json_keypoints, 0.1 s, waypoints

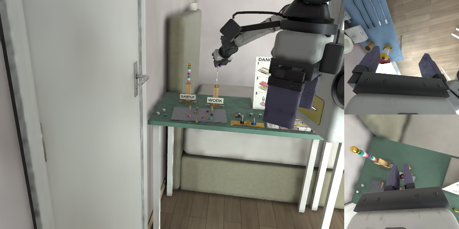R 156 -834 243, 14 -72 -68, -98 -19 0, 13. L 342 432 451, 6 0 -100, -63 -77 -4, 94. Camera 544 833 598, -8 -93 -36, -100 8 2
{"right": {"points": [139.1, -747.0, 324.5, 172.3, -830.5, 243.2, 139.9, -836.8, 243.2]}, "left": {"points": [335.2, 431.3, 570.9, 306.0, 387.5, 448.9, 378.0, 475.8, 453.2]}}

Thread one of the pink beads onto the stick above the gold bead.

{"right": {"points": [139.0, -746.9, 322.2, 165.8, -831.6, 241.0, 146.1, -835.4, 240.9]}, "left": {"points": [334.2, 432.1, 570.9, 305.1, 388.2, 448.9, 376.9, 476.6, 453.3]}}
